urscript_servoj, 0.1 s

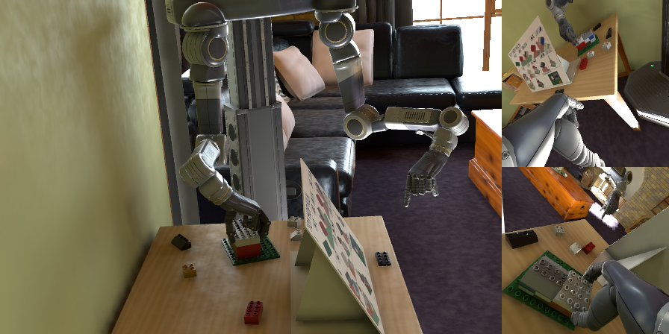R joints 73 4 -46 92 39 -103 -101, 340 -236 64, 0 0 -100, 18 98 0, 58, tips 15 9 124, 24 82 125, 6 82 125, -10 43 56, -22 42 51. L joints 55 16 -27 79 43 -104 -104, 379 293 64, 0 0 -100, -15 99 0, 71, tips 15 12 123, 15 -104 124, 6 -43 74, -10 -40 66, -21 -39 60. Torso joints 649. Base. Camera 1771 -788 777, -88 36 -32, 40 91 -8
servoj([1.2664, 0.0612, -0.7986, 1.5989, 0.6812, -1.7998, -1.7602]) # right
rq_move(100) # right
set_thumb([0.015, 0.009, 0.124]) # right
set_index([0.024, 0.082, 0.125]) # right
set_middle([0.006, 0.082, 0.125]) # right
set_ring([-0.010, 0.043, 0.056]) # right
set_little([-0.022, 0.042, 0.051]) # right
servoj([0.9520, 0.2836, -0.4769, 1.3702, 0.7537, -1.8150, -1.8115]) # left
rq_move(67) # left
set_thumb([0.015, 0.012, 0.123]) # left
set_index([0.015, -0.104, 0.124]) # left
set_middle([0.006, -0.043, 0.074]) # left
set_ring([-0.010, -0.040, 0.066]) # left
set_little([-0.021, -0.039, 0.060]) # left
set_torso([0.649])
set_base([0.000, 0.000, 0.0000])

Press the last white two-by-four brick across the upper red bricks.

servoj([1.2640, 0.0611, -0.7973, 1.5994, 0.6785, -1.8017, -1.7587]) # right
rq_move(95) # right
set_thumb([0.015, 0.007, 0.124]) # right
set_index([0.024, 0.084, 0.125]) # right
set_middle([0.006, 0.084, 0.125]) # right
servoj([0.9526, 0.2828, -0.4767, 1.3730, 0.7536, -1.8168, -1.8110]) # left
rq_move(68) # left
set_index([0.015, -0.105, 0.124]) # left
set_base([0.000, 0.000, -0.0001])
